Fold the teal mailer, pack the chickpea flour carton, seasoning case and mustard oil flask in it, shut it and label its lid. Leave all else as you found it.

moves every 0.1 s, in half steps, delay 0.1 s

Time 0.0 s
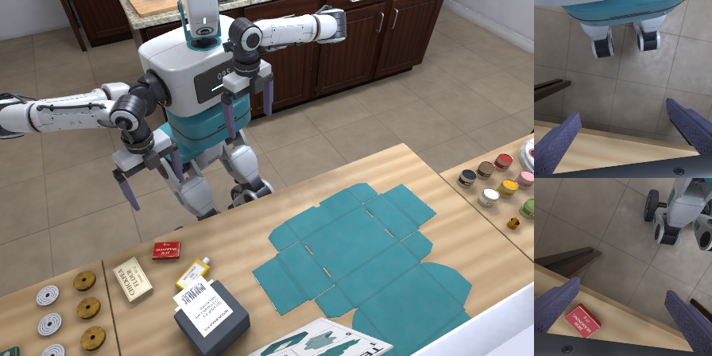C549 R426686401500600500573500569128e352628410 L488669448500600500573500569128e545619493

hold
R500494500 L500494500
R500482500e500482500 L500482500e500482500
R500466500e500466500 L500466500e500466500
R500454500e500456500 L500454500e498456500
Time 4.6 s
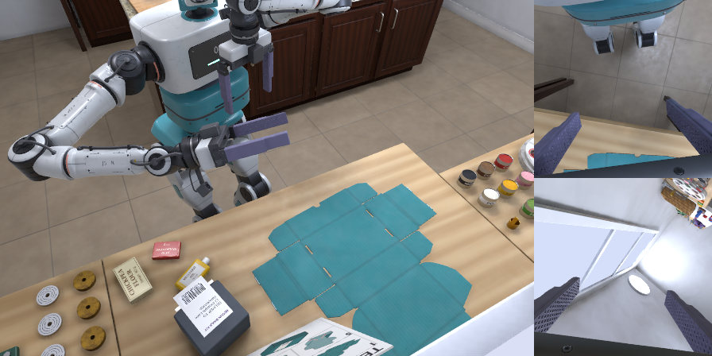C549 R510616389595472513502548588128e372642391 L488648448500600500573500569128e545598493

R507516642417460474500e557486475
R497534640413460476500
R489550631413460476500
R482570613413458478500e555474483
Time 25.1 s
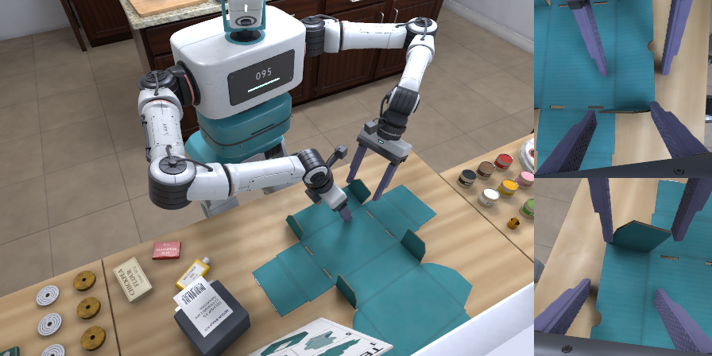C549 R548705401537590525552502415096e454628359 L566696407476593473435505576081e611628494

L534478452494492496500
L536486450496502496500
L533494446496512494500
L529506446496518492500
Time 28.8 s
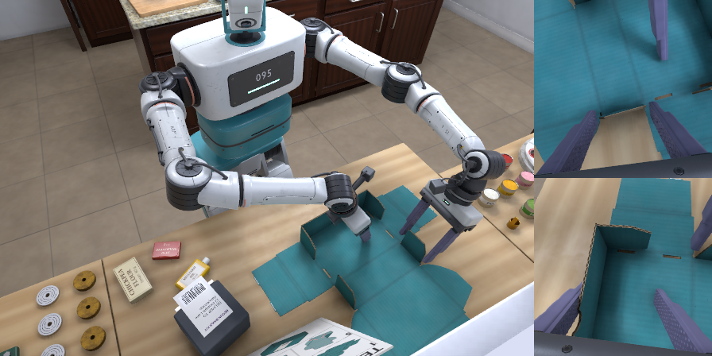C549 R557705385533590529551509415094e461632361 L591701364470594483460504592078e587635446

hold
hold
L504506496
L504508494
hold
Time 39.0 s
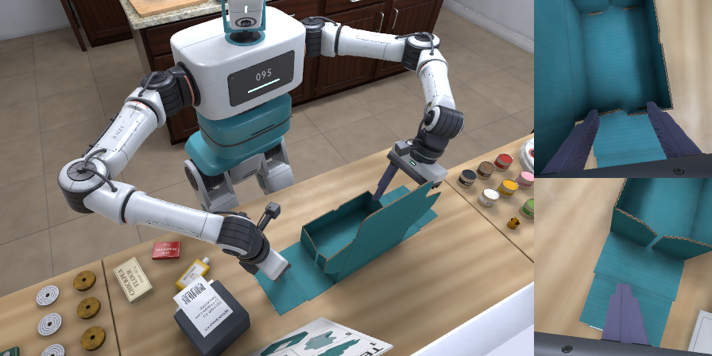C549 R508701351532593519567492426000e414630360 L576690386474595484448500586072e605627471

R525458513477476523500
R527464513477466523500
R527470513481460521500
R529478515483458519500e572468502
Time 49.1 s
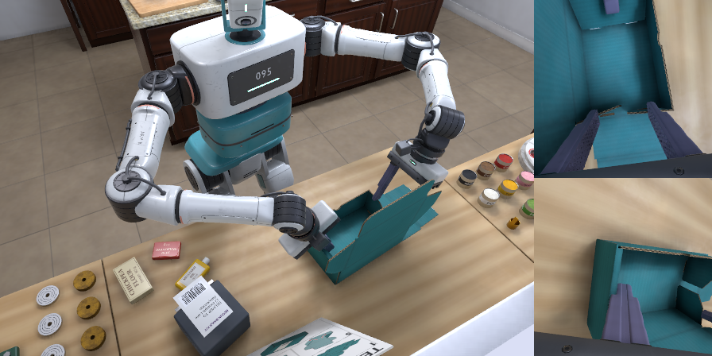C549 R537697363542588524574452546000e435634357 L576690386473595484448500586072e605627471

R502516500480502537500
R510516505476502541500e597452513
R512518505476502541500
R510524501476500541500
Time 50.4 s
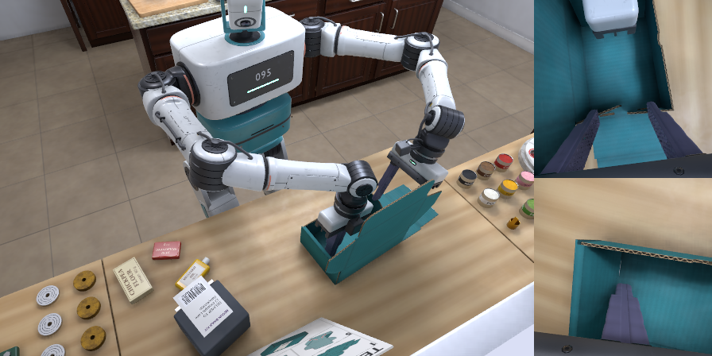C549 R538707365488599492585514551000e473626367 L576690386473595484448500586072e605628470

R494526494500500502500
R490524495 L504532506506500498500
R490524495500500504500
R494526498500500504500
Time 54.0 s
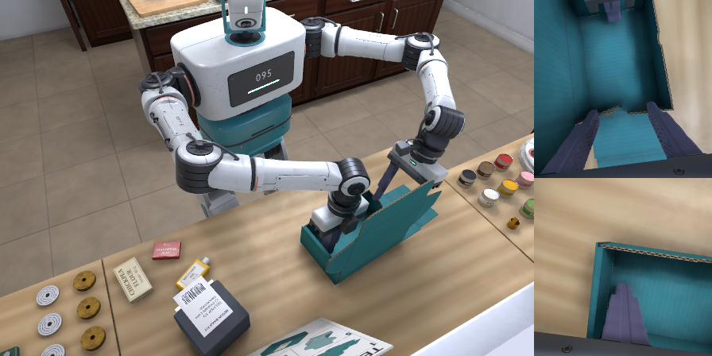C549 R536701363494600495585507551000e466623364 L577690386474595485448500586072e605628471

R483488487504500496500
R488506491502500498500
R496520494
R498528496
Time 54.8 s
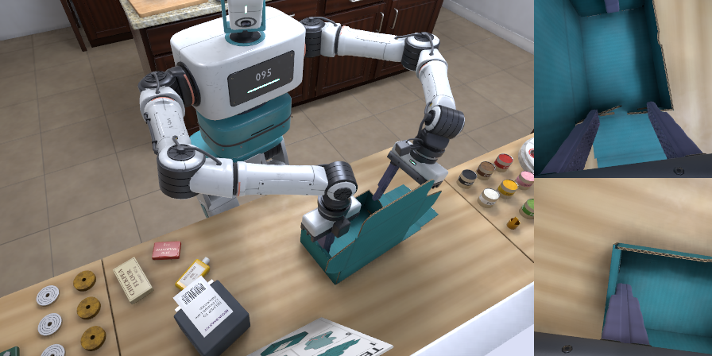C549 R533700362499600498586501552000e459623361 L577690386474595484448500586072e605628470

hold
hold
R494524494504500500500 L504516506
R496510496 L508500506504500498500e500486500
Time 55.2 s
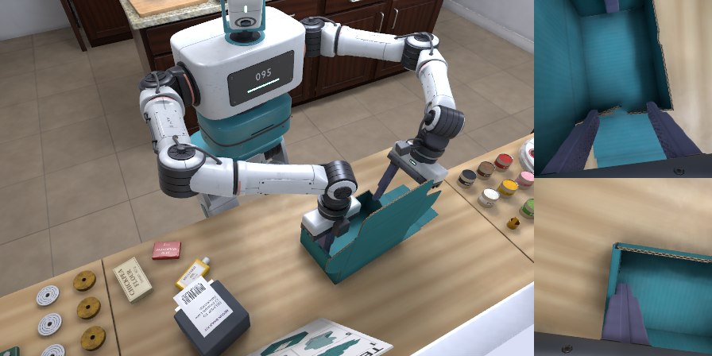C549 R533700361499600498586502552000e460623362 L577690386474595485448500586072e605628470

R504500500504500500500 L508486504
R514496505504500496500 L510474503500500498500
R524504509507500488500 L525478517502504494500
R524516509513500479500 L544490532503510488500
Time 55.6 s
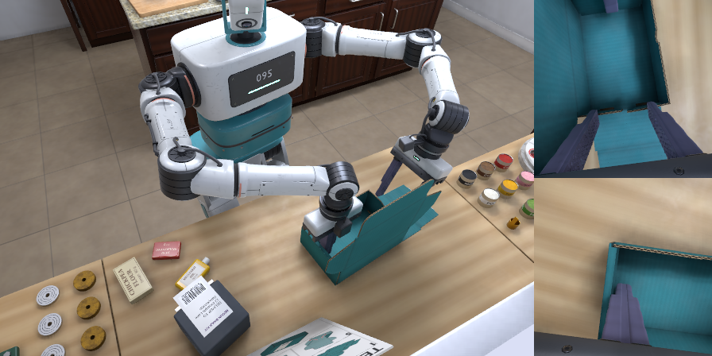C549 R535699362501600501586498552000e460623361 L579686387475596486449500586073e605625471

R520528507515500477500 L554502539505514486500
R516530505513500479500 L558508541507514486500
R508528504507500486500 L558508543507514486500
R502524502 L558508545505514486500
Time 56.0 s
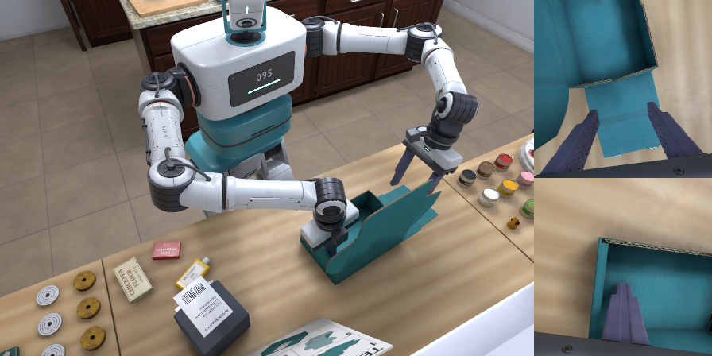C549 R539705363516598510584481551000e454629359 L591687396484598492457501590073e606623476

R498522500 L558508543505514486500
R498524500 L556508539507512488500
R496526500 L535508524506508492500
hold
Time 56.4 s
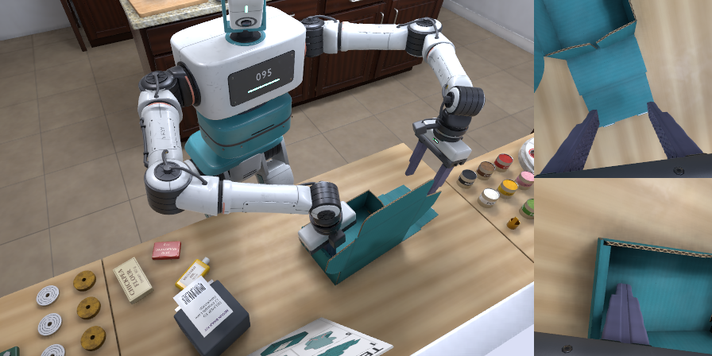C549 R539707364519598510584479551000e452631359 L603688405493600497466501594073e608623482

hold
hold
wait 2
L500500498
hold
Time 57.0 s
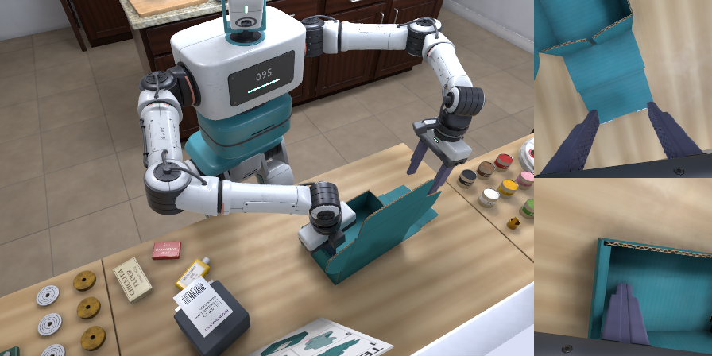C549 R539707364519598510584479551000e452631359 L603688405494600497467501594073e608623482

hold
hold
L514518507502500498460
L529532517502500496460
L535540520502500496460
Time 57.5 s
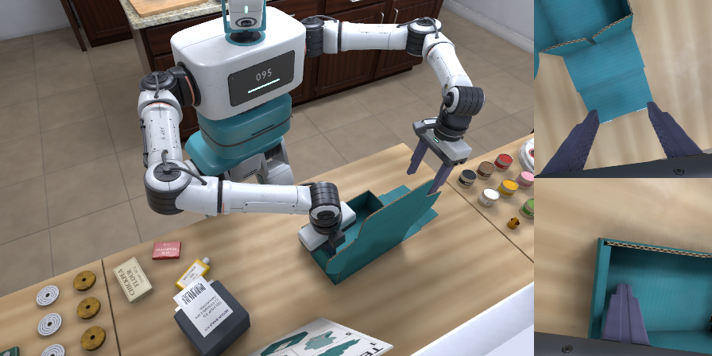C549 R539707364519598510584478551000e452631359 L604689406495600497467501594073e609623483

L533538518504500496500
L531538516504500494460
L527538515502500494460e503504512
L518538509502500498467
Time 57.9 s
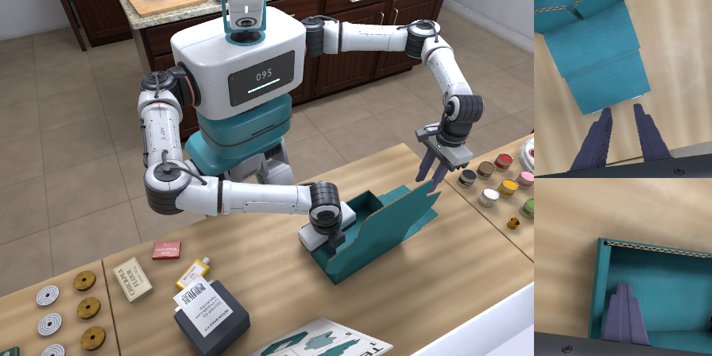C549 R539707364519598510584479551000e452631359 L611697411498600499467500594033e610626486

L510536501
L504536500
L502532498500500498500
L500526496
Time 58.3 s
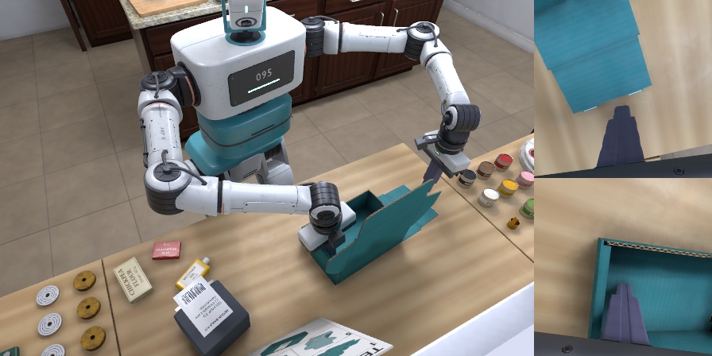C549 R539707364519598510584479551000e452631359 L614705412499600500467500594000e610628486

L498518496
hold
L498506496
L490506491
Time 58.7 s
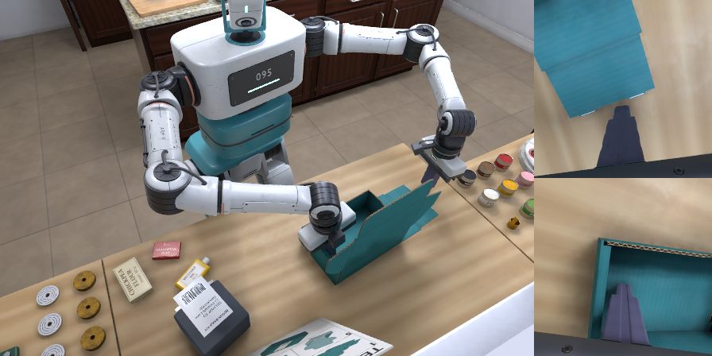C549 R539707364519598510584479551000e452631359 L613708412500600500467500594000e610629486

L479506485
L479506487
L490506493
hold
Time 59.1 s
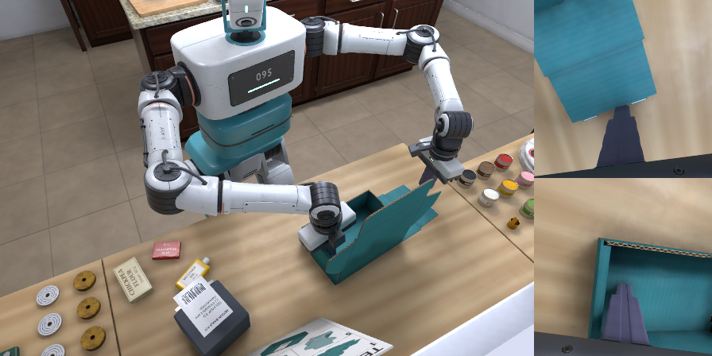C549 R539707364519598510584479551000e452631359 L612708411501600500467500594000e610629484

hold
L492502492
L492496492
L492490492
L492484492
L490480493
L490478491498500504500
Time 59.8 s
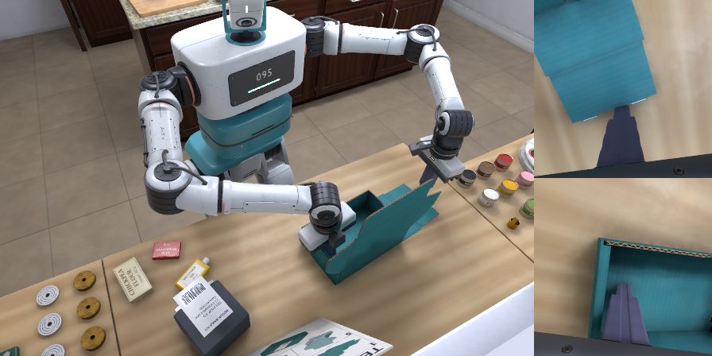C549 R539707364519598510584479551000e452631359 L612706411501600501467500594000e609629484

L483468487496498508500
L475458483493496514500
L469460478487488523500
L465474474484482533500
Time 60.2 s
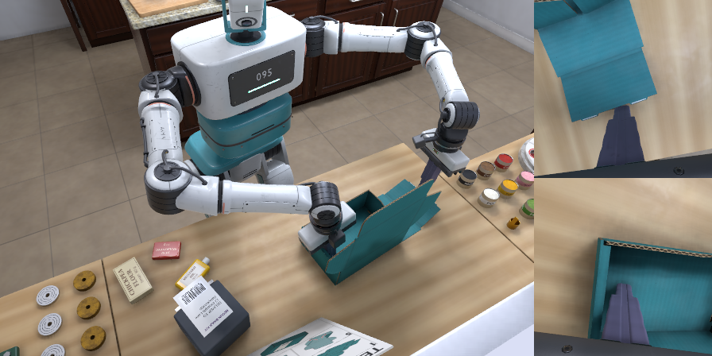C549 R539707364519598510584479551000e452631359 L610699410497600498465501594000e609627485

L462490470480480539500
L462506470480482541500
L467520474482486537500
L473536477486492531500
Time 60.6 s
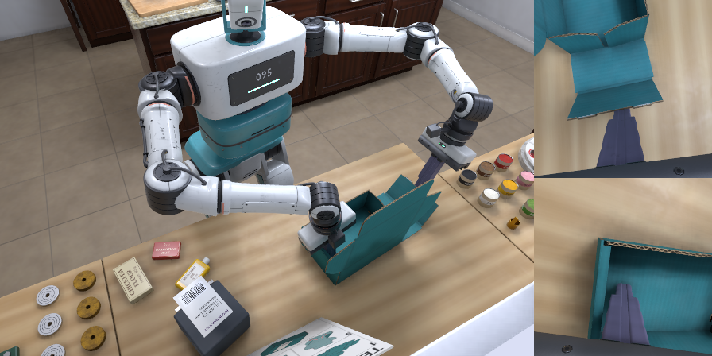C549 R539707363519598510584479551000e452631359 L602696404473595484452501588000e611630490

L481548487489504517500
L492550494490514503500
L484534493490524495500
R498524502 L476526491492528490500e498504494
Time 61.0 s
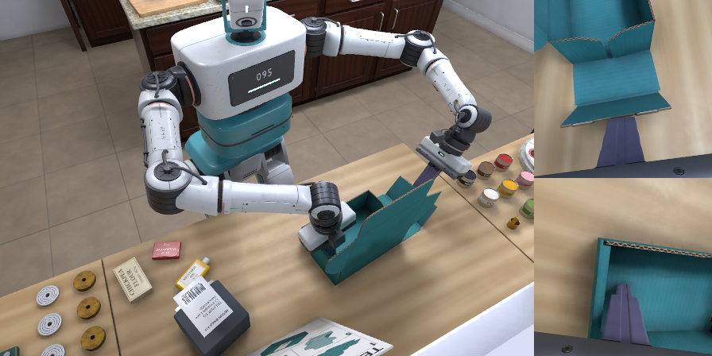C549 R539707363519598510584479551000e452631359 L599703402460588475452503588000e611637492

L474518493497522490500e499492486
L474508493505512490500e497490488
L472490491511506487500e497484480
L467472490513506483500
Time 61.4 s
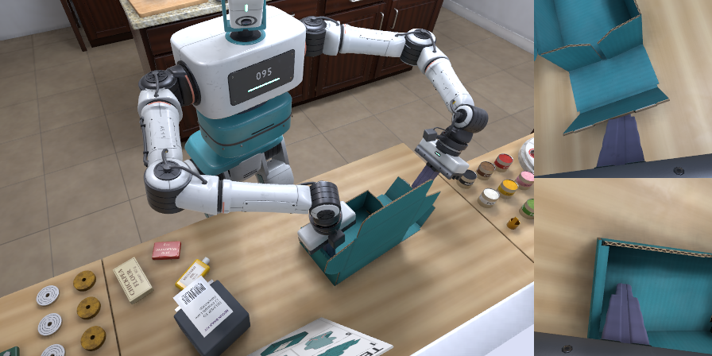C549 R539707363518598510584480551000e452631359 L598702402465591477464510593000e611635491

L463458484511516479500
L457452478509528476500
L453462478509538478500
L453472478507542480500
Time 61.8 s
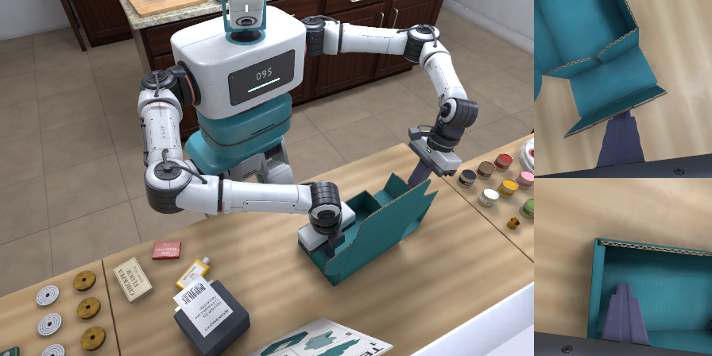C549 R538707363517598509584480551000e452631359 L594694400482598488475507596000e609628483

L465478486509544480500
R502524504502500500500 L465482488509546480500
R504524504 L465486486507548486500
R502524504 L463490486506546492500
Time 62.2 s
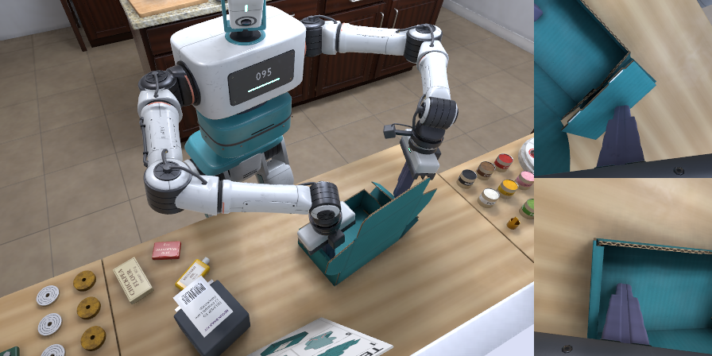C549 R538707363518598510584480551000e452631359 L585689396496600497507503600000e605622471

L477496489504530496500
L492500494
hold
hold
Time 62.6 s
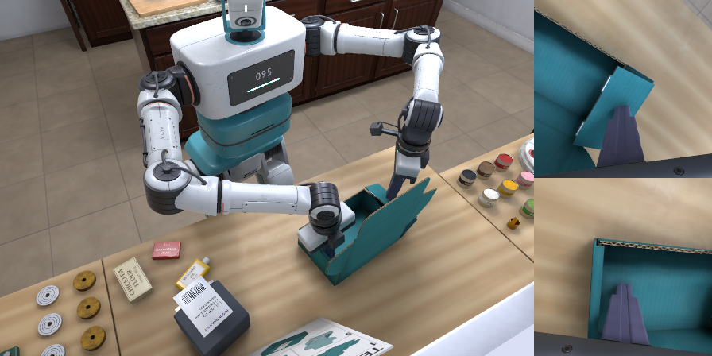C549 R538707363518598510583479551000e452631359 L580687394500600500529500596000e602621466

hold
R502524504 L486502501500506500500
L470500502500512500500
R500524502 L466500492500522500500
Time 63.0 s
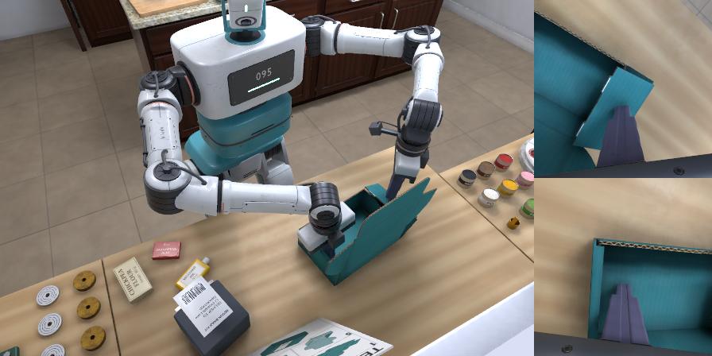C549 R538707363518598510584480551000e452631359 L579687395500600500530500595000e602621466

L469500480500530500500
R498524502 L473502471502534502500
L475502471502532502500e481496471
L485504481500520500500
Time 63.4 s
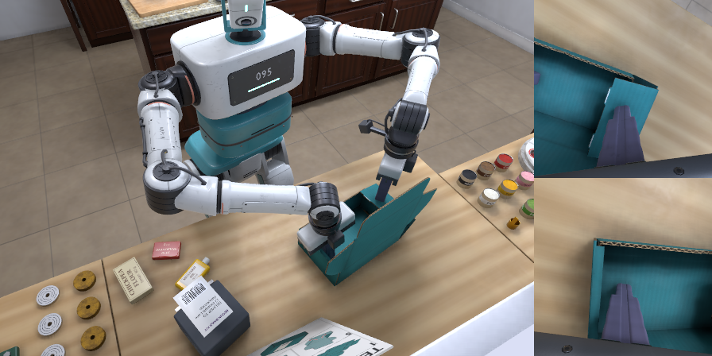C549 R538707363518598510583479551000e452631359 L572686392500600500549500587000e599621461

hold
hold
L504502498
L502504496500502500500
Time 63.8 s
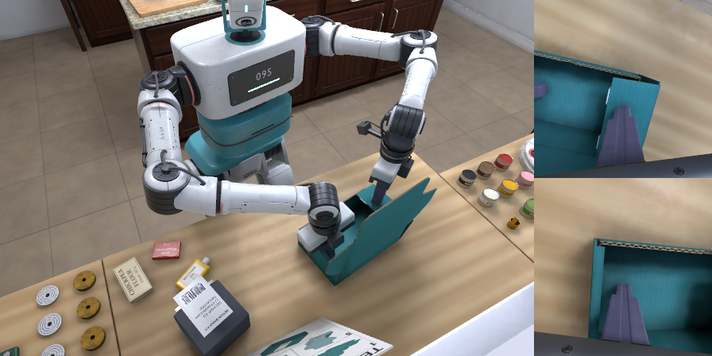C549 R538707363519598510583479551000e451631359 L570686390500600500557500582000e597620459

L495510486500512500500
L487518479500522500500
L483522475500528500500
L485526477500530500500
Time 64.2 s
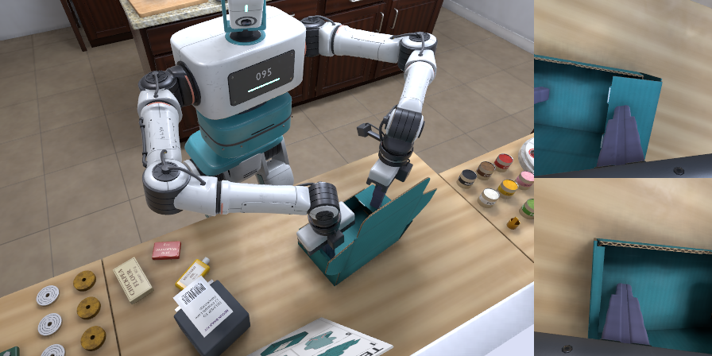C549 R538707363519598510583479551000e451631359 L568688387500600500564500577000e596621457

L491530480500530500500
L497534484500528500500
L501526488498518500500
hold
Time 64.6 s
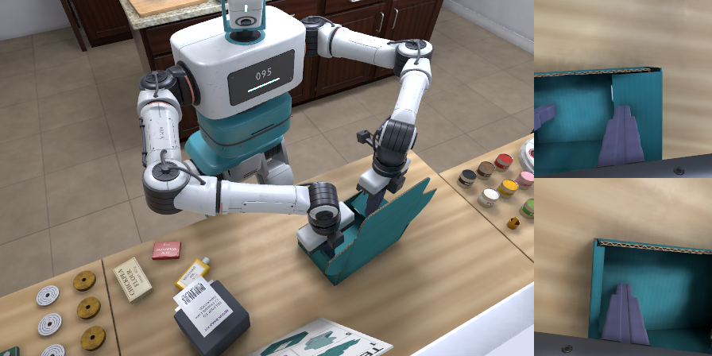C549 R538707363519598510583479551000e451631359 L565692384501600501579499561000e593623453

hold
L506508498
L506508500498500502500
L512514501491504512500
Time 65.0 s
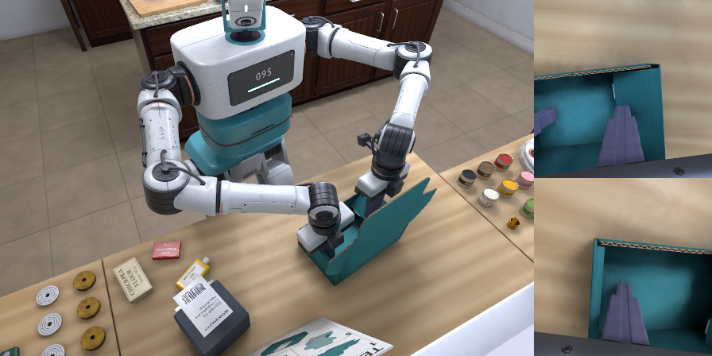C549 R538707363519598510583479551000e451631359 L565694383500600500581500559000e593624453

L518520505483506525500
L520514507478504533500
L518506507478500535500
L516496507476500537500
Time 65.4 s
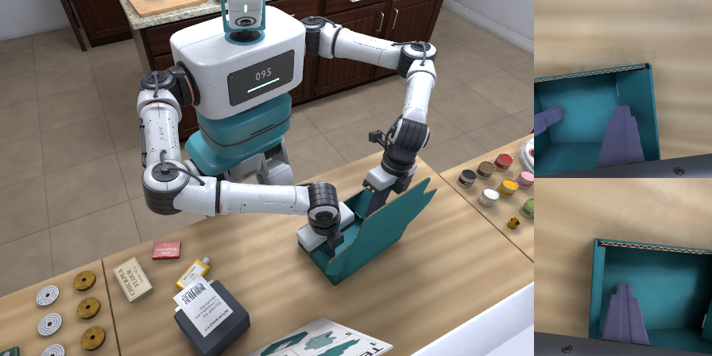C549 R538707363519598510583478551000e451631359 L566696384483598488581520554000e601630463

L514492505478500535500
L512504503487498521500
L510516503496498506500
L508524502
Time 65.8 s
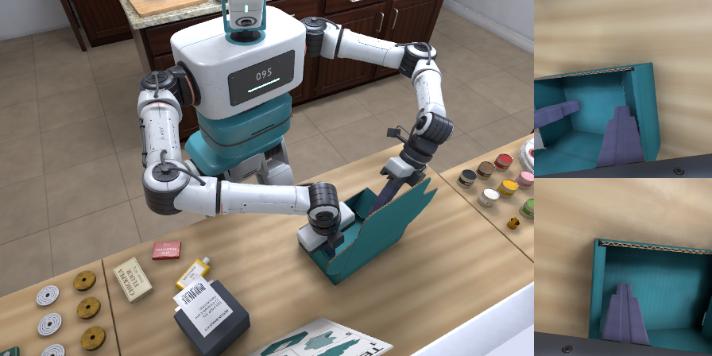C549 R539707363519598510583478551000e451631359 L568695385461588474573547549000e607637476

L506530502
L506532502
hold
hold
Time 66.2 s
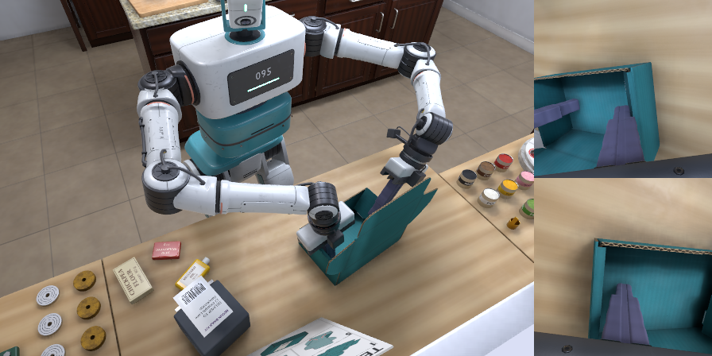C549 R539707363519598510583478551000e451631359 L568696385461588473573548548000e607638477

hold
L512534505513500485500
L518538509525500471500
L523540513528500465500e479466447
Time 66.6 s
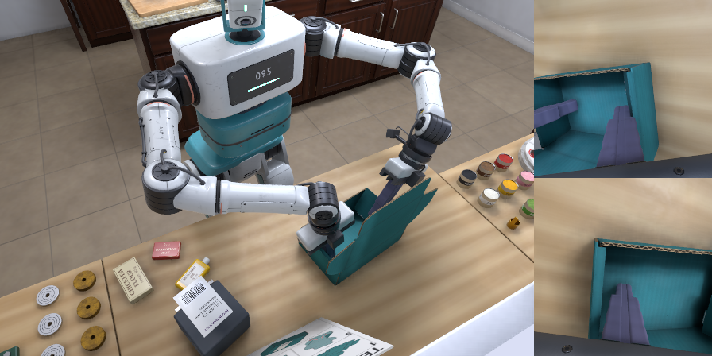C549 R539707363519598510583478551000e451631359 L568696385465590476576543550000e606637475

L527540513528500463500e473468443
L529540515528498463500
L531540516526498465500
L527540513517498477500
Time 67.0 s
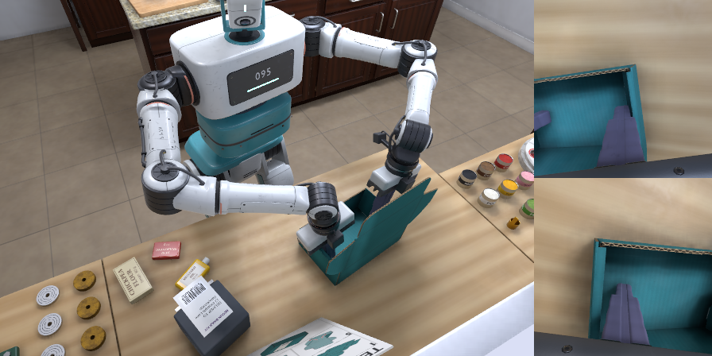C549 R539707363520597510583478551000e451631359 L570699386491599493583511555000e600629462

L520544509
L518548507
L516552509
hold
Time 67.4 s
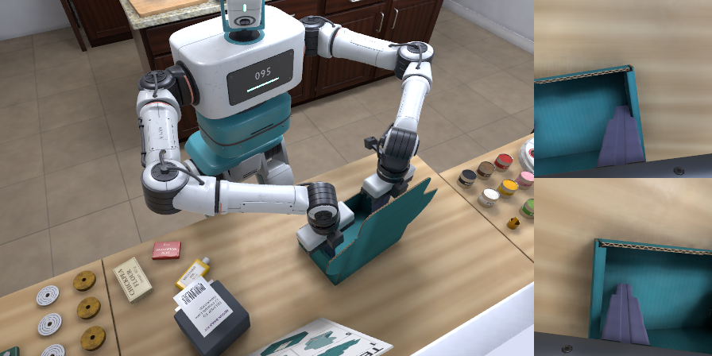C549 R539707363520597510583478551000e451631359 L571700387502600500583498555000e597627457

hold
hold
hold
L504506500502498500500
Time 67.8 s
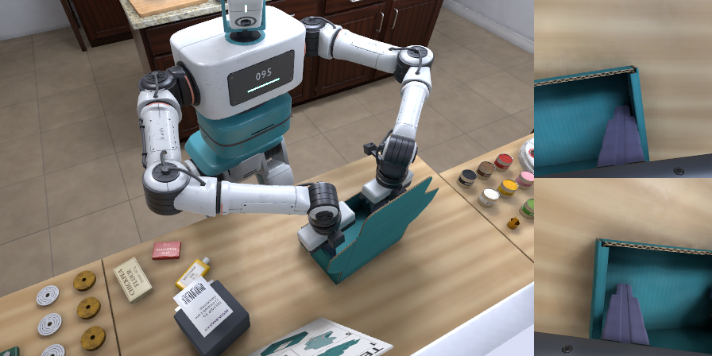C549 R539707364520597511583477551000e452631359 L572705387502600500584498555000e597629457

L496500492504498498500
L494482490
L498464494500500502500
L508464504496500504500
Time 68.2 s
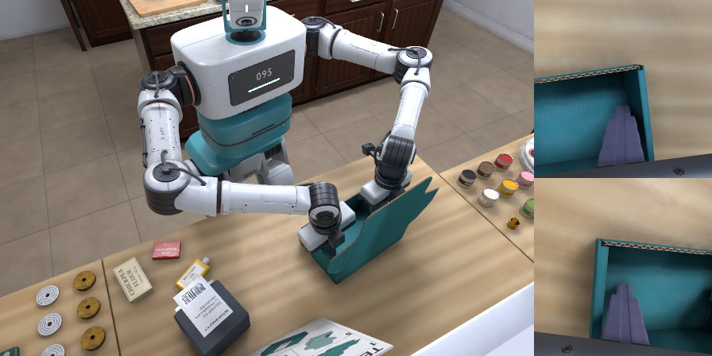C549 R539707364520597511583478551000e452631359 L571702386503600502583497555000e595629455

L517476511496500504500
L514498507
L508514504
L508524502
